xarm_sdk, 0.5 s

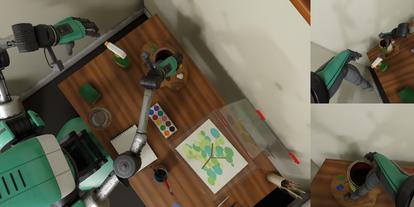R 777 105 903, 13 46 -88, 96 -27 0, 96, tips 15 -23 117, 21 118 117, 4 119 118, -12 117 116, -28 110 98. L 535 266 1174, 0 0 -100, -100 0 0, 96, tips 15 12 123, 21 -106 124, 4 -106 125, -13 -107 122, -28 -104 102. Camera 570 -90 1980, 5 5 -100, 80 -60 1
right.set_servo_cartesian([777.3, 104.7, 902.9, -179.8, -28.3, 74.2])
right.set_gripper_position(850)
right.move_thumb(15.0, -23.1, 117.0)
right.move_index(20.7, 117.9, 117.1)
right.move_middle(3.9, 119.0, 117.9)
right.move_ring(-12.4, 116.7, 115.9)
right.move_little(-27.5, 110.3, 98.0)
left.set_servo_cartesian([534.6, 265.8, 1174.5, 179.9, 0.0, -90.0])
left.set_gripper_position(850)
left.move_thumb(15.1, 12.0, 123.1)
left.move_index(21.1, -105.7, 124.2)
left.move_middle(4.0, -106.2, 125.3)
left.move_ring(-12.5, -106.9, 121.5)
left.move_little(-28.1, -104.4, 102.2)

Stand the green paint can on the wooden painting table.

right.set_servo_cartesian([779.4, 112.2, 886.7, -180.0, -28.4, 74.2])
right.move_thumb(15.2, -15.1, 119.9)
right.move_index(20.7, 109.0, 121.5)
right.move_middle(3.9, 111.8, 121.6)
right.move_ring(-12.5, 115.6, 116.5)
right.move_little(-28.2, 111.7, 96.5)
left.set_servo_cartesian([534.2, 265.8, 1174.9, 180.0, 0.0, -90.0])
